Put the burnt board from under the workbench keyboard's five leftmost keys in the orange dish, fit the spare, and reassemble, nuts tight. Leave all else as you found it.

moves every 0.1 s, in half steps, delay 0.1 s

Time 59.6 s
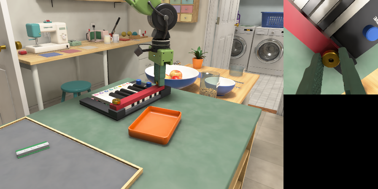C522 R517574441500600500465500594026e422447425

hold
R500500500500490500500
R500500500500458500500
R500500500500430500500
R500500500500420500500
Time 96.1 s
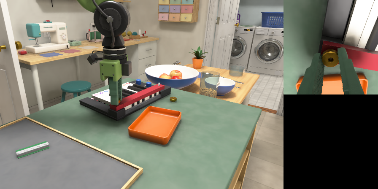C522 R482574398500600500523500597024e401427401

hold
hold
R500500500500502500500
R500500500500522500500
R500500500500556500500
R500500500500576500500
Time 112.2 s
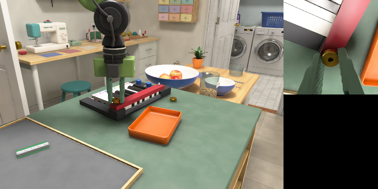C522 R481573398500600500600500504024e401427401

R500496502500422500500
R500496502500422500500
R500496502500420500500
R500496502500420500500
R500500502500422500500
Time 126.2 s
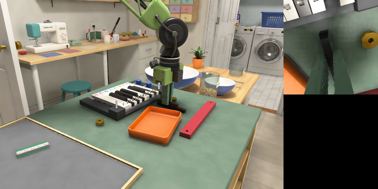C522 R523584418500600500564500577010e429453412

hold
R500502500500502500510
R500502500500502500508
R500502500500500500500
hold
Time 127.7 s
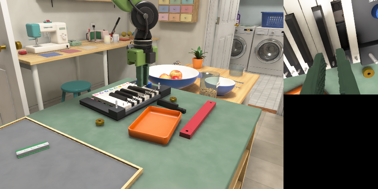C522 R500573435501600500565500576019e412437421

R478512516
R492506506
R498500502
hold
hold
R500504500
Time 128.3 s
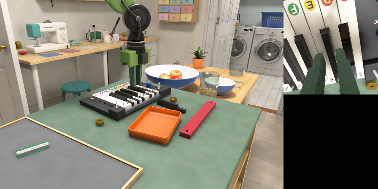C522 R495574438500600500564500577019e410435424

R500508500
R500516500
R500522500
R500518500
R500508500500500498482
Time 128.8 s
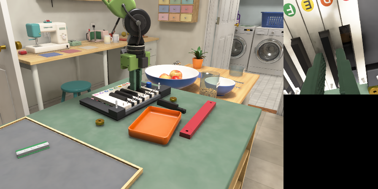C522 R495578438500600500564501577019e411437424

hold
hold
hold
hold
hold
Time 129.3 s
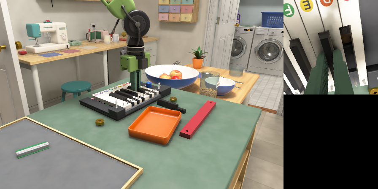C522 R495579438500600500564500577010e412437424

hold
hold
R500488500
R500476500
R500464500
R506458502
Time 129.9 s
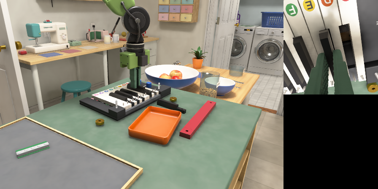C522 R495575438500600500564500577011e410436424

R530448508
R562448513
R594466519
R616488525
R626510527
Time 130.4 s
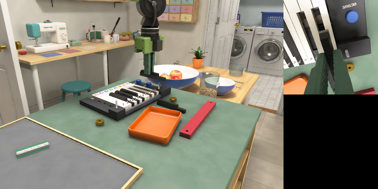C522 R511563441500600500564500577011e412437424

R622526527502502500500
R600554521
R574576515500500498500
R544574510
R520560504
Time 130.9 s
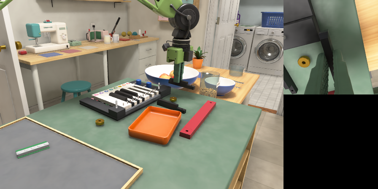C522 R537576447499600500565501576010e433461429

R506542500
R502528500
R500516500
hold
hold
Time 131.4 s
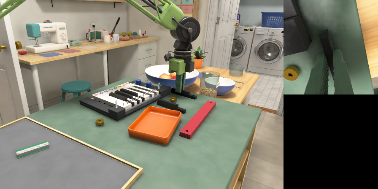C522 R539584447500600500565500576010e438467430

R500502500500500500510
R500502500500500500508
hold
hold
R500498500
R500482500
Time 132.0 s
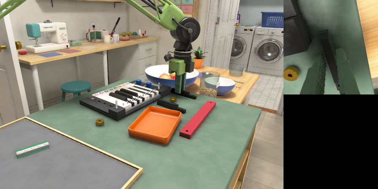C522 R539584447500600500565500576018e438467430

R496462500
R470442502
R438434503
R402444505
R378468505
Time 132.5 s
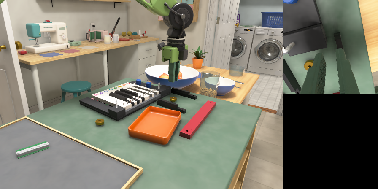C522 R529571448501600500565500576018e430457429

R370492505
R378510503
R414528503
R450532503
R480522500
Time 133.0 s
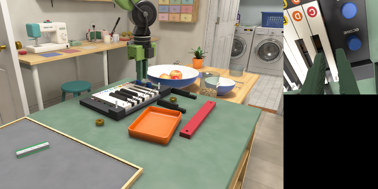C522 R500573449501600500565499576018e412438429

R494506500
hold
hold
R500504500
R500512500
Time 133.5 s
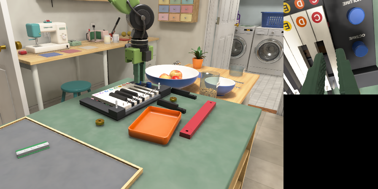C522 R499574449500600500565500576018e411438430

R502528500
R502538500
R500530500
R498512498500498500488
hold
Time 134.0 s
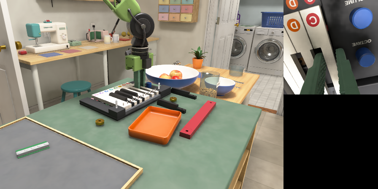C522 R499581449500600500564500576018e415441430

R500502500
hold
hold
hold
hold
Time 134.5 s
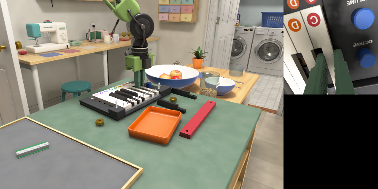C522 R499581449500600500564500577012e415441430

hold
R500490500
R500476500
R500464500
R496458496
R468462476
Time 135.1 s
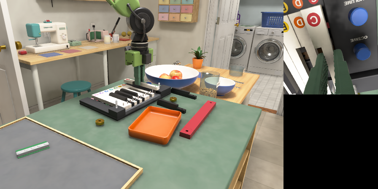C522 R499576449500600500564500577012e413439430

R435472453
R411484435
R401494427
R397498423500502502500
R395498423
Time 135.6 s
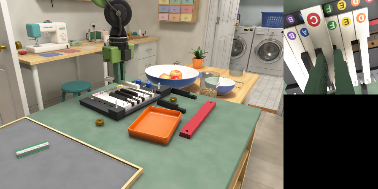C522 R478571433501600500564499577012e399426422

R395502423
R397508423
R407530431
R421552441
R450560463
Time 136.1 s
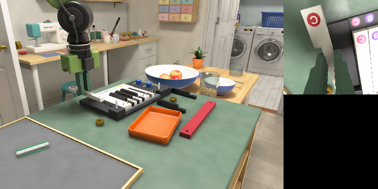C522 R451575413500600501565499576012e386417410

R476554480
R492542494
R498528498
R498512500
hold
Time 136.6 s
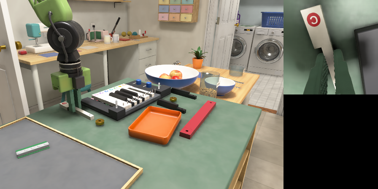C522 R446586409500600500565500576012e392421407

hold
hold
R500500500
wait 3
R500500500500500500510
R500500500500500500506
hold
hold
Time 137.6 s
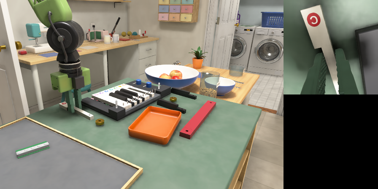C522 R446586409500600500565500576018e392421407

R502494500
R502478500
R510462506
R528450520
R552452537
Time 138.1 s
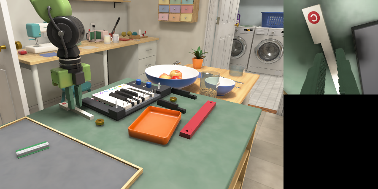C522 R447582409500600500565500576018e389419408

R573460551
R587472561
R593482565
R595490567
R595494567
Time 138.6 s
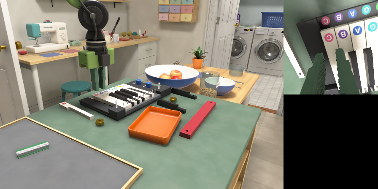C522 R467572424499600500565501576018e392421415

R593500565
R589508561
R577514551
R550518535
R526514520
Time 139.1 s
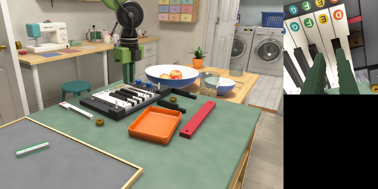C522 R491573441499600500565501576018e406432425

R512506508
hold
hold
R498504498
R498512500
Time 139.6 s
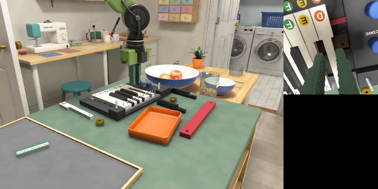C522 R494574443500600500565500576018e409435427

R500528500
R500538500500498500500
R500530500
R500512500500500498488
hold
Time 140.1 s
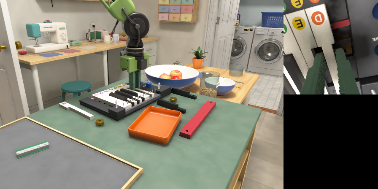C522 R494581443500600500564500577018e412438427

R500500500500500500500
hold
hold
hold
hold
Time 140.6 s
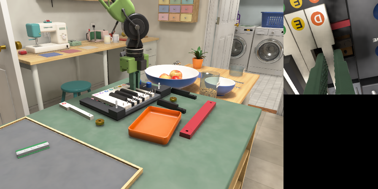C522 R494581443500600500564500577012e412438427

hold
R500490500
R500476500
R500464500
R496458496
R480452476
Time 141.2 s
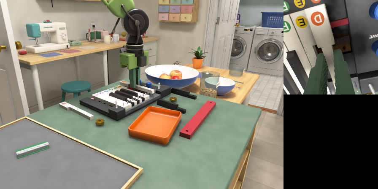C522 R494577443500600500564500577012e410436427

R459452450
R441462429
R429478415
R423492407
R421498407
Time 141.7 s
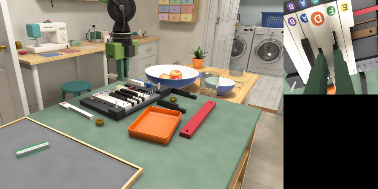C522 R482567429501600500564499577012e398425417

R423506409
R423512409
R425524409
R427534413498502502500
R437548425
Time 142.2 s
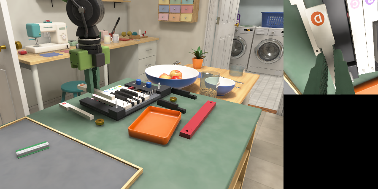C522 R461569403501600501564499577012e387417404

R449556439
R468556460500500500500
R484550480
R494538494
R498526498
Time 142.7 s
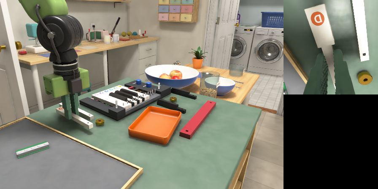C522 R450583389500600500565500576012e391420395

hold
R500504500
hold
hold
R500500500
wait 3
R500500500500500500510
R500500500500500500506
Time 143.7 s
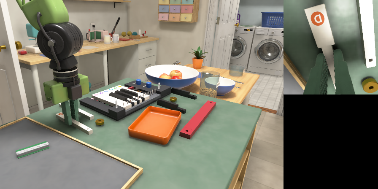C522 R449586388500600500565500576012e394422394

hold
hold
R500494500
R500478500
R506460510500508500504
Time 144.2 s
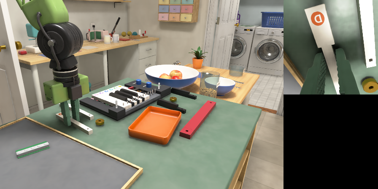C522 R449586388500600500565500576018e393422394

R518446530500526500500
R529444550500544500507
R539454566500556500500
R545468576500562500506
R547478582500564500500
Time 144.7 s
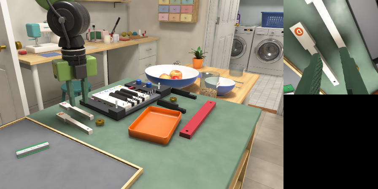C522 R455573398500600500584500554029e386417401

R547484582500564500507
R549492581500564500500
R549496583502566500500
R551500585502566500506
R551500585500566500500
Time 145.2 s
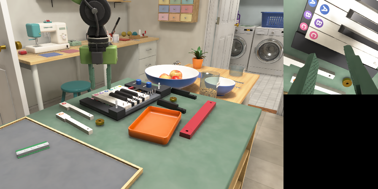C522 R468569421500600500600500495042e391420414

R551504587500566500506
R551508589500566498500
R547514580500554498500
R533518556502530500500
R518516532502510500500
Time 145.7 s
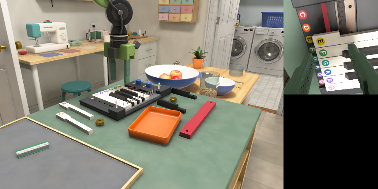C522 R482571445500600499580499439054e400428427

hold
hold
R500500498
hold
R500504500
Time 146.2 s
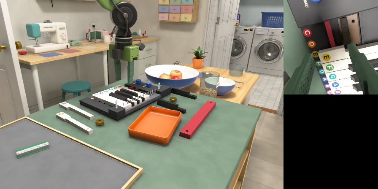C522 R484573449500600500577500436054e402430430

R500512500
R500522500
R500532500
R500532500
R500520500
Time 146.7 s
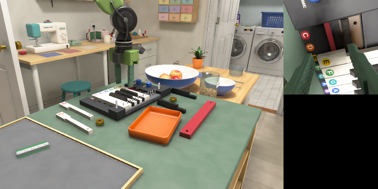C522 R484577449500600500577500436054e405432430

R500506500500500500483
hold
hold
hold
hold
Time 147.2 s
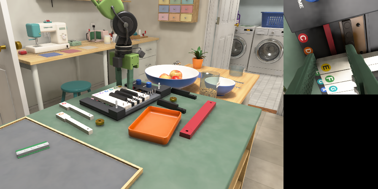C522 R484580449500600500577500436047e406433430

hold
hold
hold
R500490500
R500476500
R500464500
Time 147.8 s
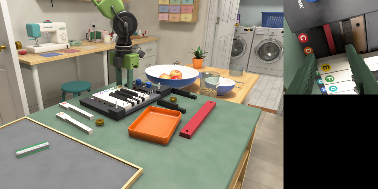C522 R484579449500600500577500436047e406433430

R500458494
R498454464
R495452430
R493462398
R493480380
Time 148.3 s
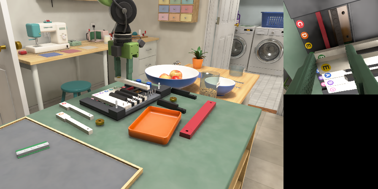C522 R484568441500600500577500436047e399427425

R493492370
R493498370
R493504370
R493510370498502500500
R493520372
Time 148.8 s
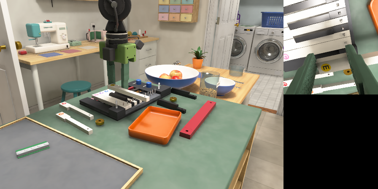C522 R482565407500600500577501436047e397424406

R493534378
R493550392
R495560410
R495560442
R498554470
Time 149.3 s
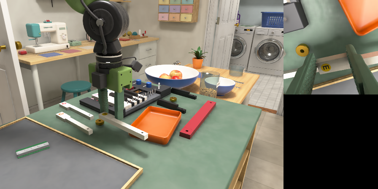C522 R480576375500600500576500435047e402429388

R500538490
R500526498
R500512500
hold
hold
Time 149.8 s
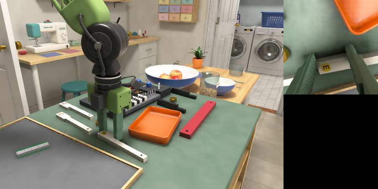C522 R480585371500600500576500435047e407433385

R500500500
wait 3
R500500500500500500510
R500500500500500500508
hold
hold
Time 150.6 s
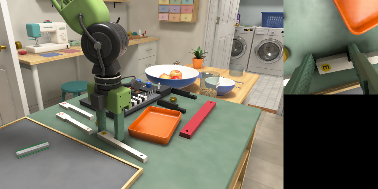C522 R480585371500600500576500435055e407433385

R500494500
R500476500
R502454508500500500496
R504430524
R509426550500500500494
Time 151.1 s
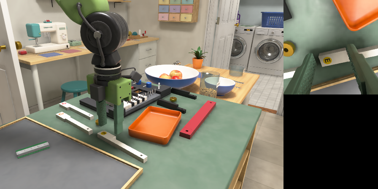C522 R480578373500600500576500435051e404430386

R513438584
R519462610500500500493
R521482622
R521494626500500500494
R521502626
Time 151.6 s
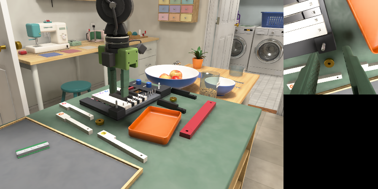C522 R484566399500600499576499435035e398425400

R521502628502498500493
R521500626
R521508624502500500494
R521522618
R517536598
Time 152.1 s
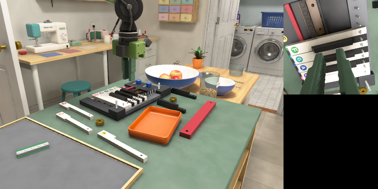C522 R490567434500600500577500436019e402428419

R511538560
R504532526
hold
R498502502
hold
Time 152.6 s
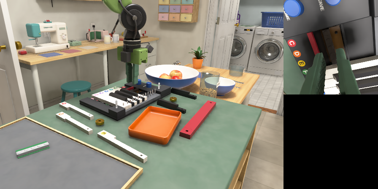C522 R492574445500600500577500436019e408434428

hold
R500504498
R500510500
R500524500
R500534500
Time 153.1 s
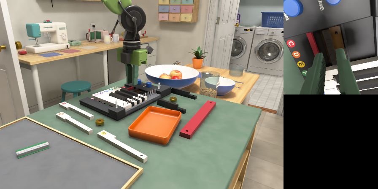C522 R492576445500600500577500436019e408434428

R500536500
R500532500
R500520500
R500510500500500500481
R500502500
